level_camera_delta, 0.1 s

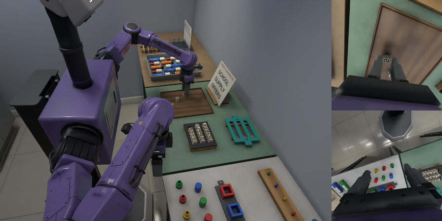R -22 583 389, 0 100 0, -3 0 100, 94. L 126 769 998, 0 100 1, 32 1 -95, 27. Base. Camera 819, 1 69 73, 100 -1 0

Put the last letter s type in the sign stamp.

L500513500 B500500500
